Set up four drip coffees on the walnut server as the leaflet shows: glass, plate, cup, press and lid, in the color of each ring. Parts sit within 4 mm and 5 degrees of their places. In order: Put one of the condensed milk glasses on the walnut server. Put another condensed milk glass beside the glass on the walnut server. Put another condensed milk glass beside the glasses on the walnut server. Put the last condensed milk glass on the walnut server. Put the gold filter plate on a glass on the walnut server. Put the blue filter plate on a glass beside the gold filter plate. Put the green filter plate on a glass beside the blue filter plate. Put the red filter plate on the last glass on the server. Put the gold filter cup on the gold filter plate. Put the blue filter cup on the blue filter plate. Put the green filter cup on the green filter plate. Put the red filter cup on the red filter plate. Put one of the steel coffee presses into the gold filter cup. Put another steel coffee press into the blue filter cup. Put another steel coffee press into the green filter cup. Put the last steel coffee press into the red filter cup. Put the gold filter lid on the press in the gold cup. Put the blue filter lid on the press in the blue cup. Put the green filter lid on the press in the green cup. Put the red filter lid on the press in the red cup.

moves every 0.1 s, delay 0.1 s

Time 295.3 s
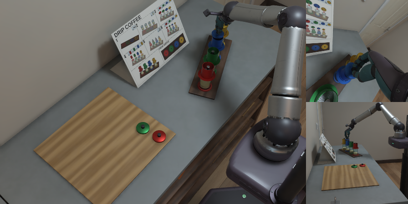C553 R578780569500600500505500600005t515535624i524559626m506552624r490543556l478542551e613684472

R500504497
R500505497
R500506498
R500506498
R500506498
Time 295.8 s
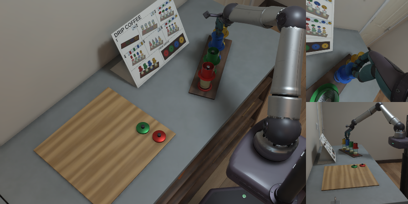C553 R578782569500600500505500600005t515535624i524559626m506552624r490543556l478542551e612684472

R500505498
R501505499
R501504499
hold
hold
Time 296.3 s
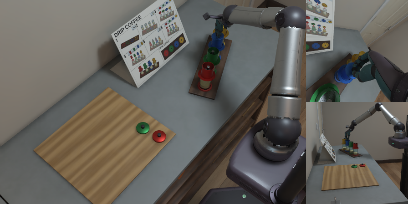C553 R578784569500600500505500600005t515535624i524559626m506552624r490543556l478542551e612685473

R500499499
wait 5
R500496498
R500493498
R500491498
R500491498
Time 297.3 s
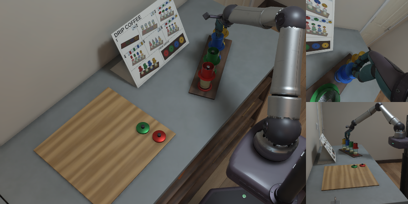C553 R578782569500600500505500600005t515535624i524559626m506552624r490543556l478542551e612684472

hold
R500496499
hold
hold
hold
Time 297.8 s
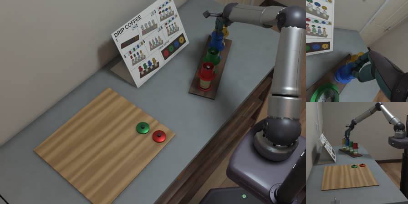C553 R578781569500600500505500600005t515535624i524559626m506552624r490543556l478542551e612684472

R501499498
R502499498
R504500498
R504502498
R503504498
R501505499
R501506499
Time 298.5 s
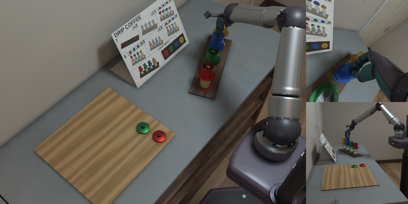C553 R579782569500600500505500600005t515535624i524559626m506552624r490543556l478542551e612684472

R501506499
R501505499
hold
hold
hold
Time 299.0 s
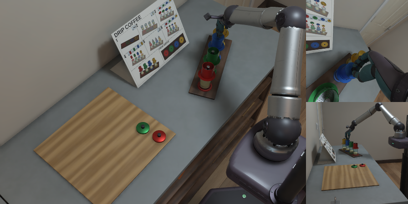C553 R580784569500600500505500600005t515535624i524559626m506552624r490543556l478542551e612685473

Rt503508498i498492497
Rt501503499i499497499
R500498498t500499500i500501500m500501500
Rt500497500i500503500m500504500
Rt500495500i500505500m500506500
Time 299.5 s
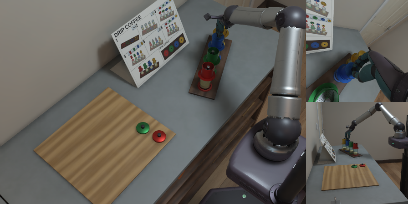C553 R579784569500600500505500600008t515533624i524560626m506553624r490543556l478542551e612685473

Rt500493500i500506500m500511501r500500503l500499501
Rt500497500i500503500r500499504l501498505
Rr500498507l500499504
R500496499t500499500i500501499m500504500r500499504l500499503
R500491499t500499500i500501500r500501503l500500502
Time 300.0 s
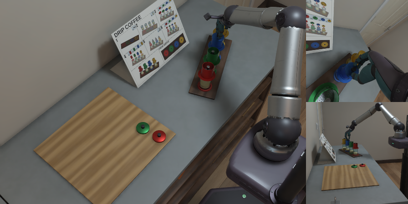C553 R579784569500600500505500600022t515528624i524565625m506565625r490541562l478540555e612685472

R500481498i500501500r500500502
R499470497r500500502l500500502
R493465489500499500500
R483468478500497500500r500500502l500500502e500479481
R471478464500495500500e494476478
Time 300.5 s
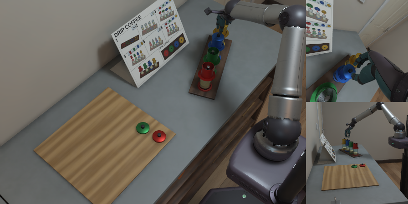C553 R578775567500600500504500600024t515527624i524566626m506566625r490541564l478540558e613681469

R462489454500493500500r500499501l501500501e487475476
R455499447500492500500e481477476
R453507444500490500500l501499501e478480478
R453512443500489500500e477483480
R454514443500489500500e476485482
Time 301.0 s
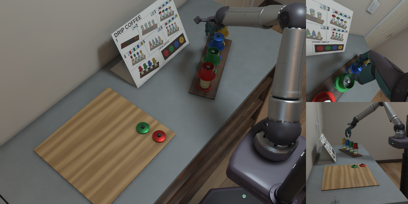C553 R560773547500600501492499600024t515527624i524566626m506566625r490540566l479539560e606670458

R454515443500488500500
R454515443499487500500
R453515443499487500500
R454516444499486500500
R454516444500486500500e473496487
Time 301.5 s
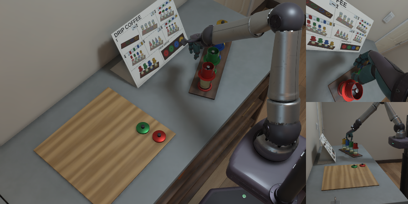C553 R543779526500600500477500597024t515527624i524566626m506566625r490540566l479539560e597666453

R454516444500486500500e475498489
R454516444500486500500e475500491
R454515444500486500500e475501493
R454515444500486501500e476503496
R454516444500487501500
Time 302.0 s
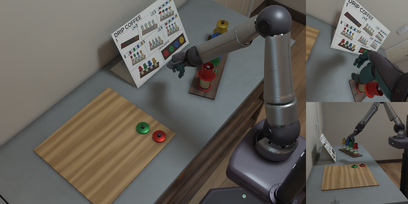C553 R523786502500600501456500590024t515527624i524566626m506566625r490540566l479539560e585666448

R454516444500487500500
R454516444499488500500
R454516444500488500500
R454516444500489500500
R456517446500490500500
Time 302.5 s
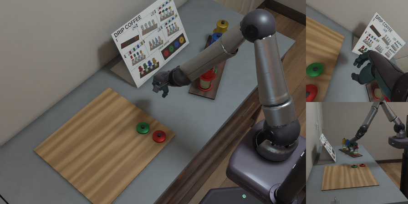C553 R504793479500600500442500581024t515527624i524566626m506566625r490540566l479539560e573670448

R459517450500491500500
R464517456500493501500
R470516464500495501500
R478514473
R487512482500498500500
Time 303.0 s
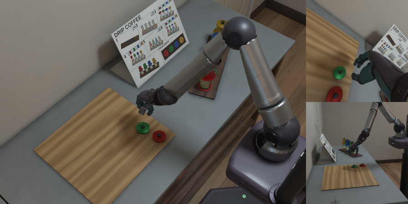C553 R490799463500600501435500576024t515527624i524566626m506566625r490540566l479539560e563675447

R493509490
hold
R500502498
hold
hold
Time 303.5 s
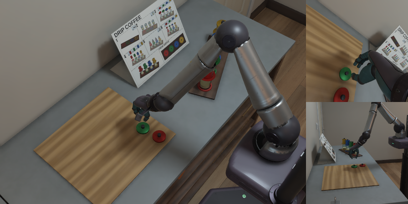C553 R487802459500600501434500575024t515527624i524566626m506566625r490540566l479539560e559678447

hold
hold
R502499501
R503499502
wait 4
R501504500500498500500
